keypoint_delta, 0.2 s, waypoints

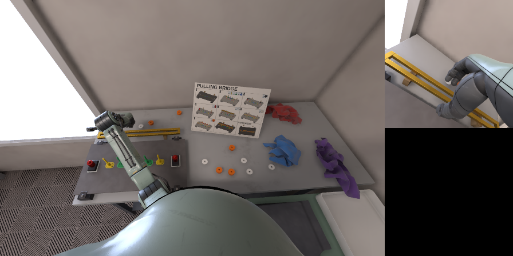R -361 709 519, 0 100 1, -7 -1 100, 61, tips 20 16 149, 31 96 150, 8 97 150, -13 49 80. Base. Head 10 53. Camera 827, 0 80 61, 100 0 0

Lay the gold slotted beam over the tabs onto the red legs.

R542513537500499502501500493t500502500i500498500m500498500r500499500 B500500500 E499500
